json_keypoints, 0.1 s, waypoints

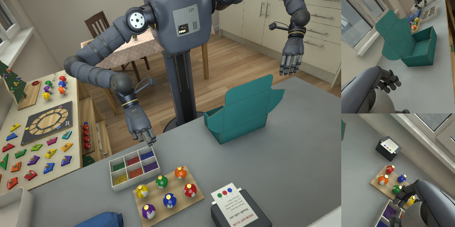R 490 -361 895, 0 0 -100, 100 5 0, 22, tips 16 30 123, 23 66 125, 6 67 125, -10 40 66, -22 39 59. L 424 313 906, 11 -14 -98, -63 76 -17, 50, tips 15 -14 124, 22 -80 125, 4 -79 125, -13 -80 121, -28 -82 109. Base. Camera 997 -373 1410, -74 17 -65, 36 92 -17
{"right": {"points": [489.9, -360.8, 1015.3, 469.5, -361.9, 895.2, 511.4, -359.8, 895.4], "thumb": [15.7, 29.8, 123.3], "index": [23.4, 66.2, 124.8], "middle": [6.5, 67.2, 124.7], "ring": [-10.0, 40.0, 65.6], "little": [-21.6, 38.9, 59.1]}, "left": {"points": [411.2, 329.0, 1023.9, 402.1, 339.5, 899.6, 446.3, 286.1, 911.8], "thumb": [14.9, -14.0, 124.1], "index": [21.5, -79.7, 125.0], "middle": [4.2, -79.2, 125.0], "ring": [-12.8, -79.6, 121.3], "little": [-27.7, -81.9, 108.9]}, "base": [0.0, 0.0, 0.000]}

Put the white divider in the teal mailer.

{"right": {"points": [492.8, -383.5, 1004.6, 469.4, -385.7, 884.4, 517.9, -381.8, 884.7], "thumb": [14.5, 24.5, 124.7], "index": [23.4, 69.1, 125.5], "middle": [6.4, 69.1, 125.4], "ring": [-9.7, 40.4, 66.5], "little": [-21.5, 38.9, 58.9]}, "left": {"points": [412.2, 328.7, 1023.4, 403.1, 339.2, 899.1, 447.3, 285.8, 911.3], "thumb": [14.8, -14.2, 124.1], "index": [20.9, -80.4, 125.5], "middle": [4.3, -78.8, 125.0], "ring": [-12.8, -79.8, 121.3]}, "base": [0.1, 0.0, 0.000]}
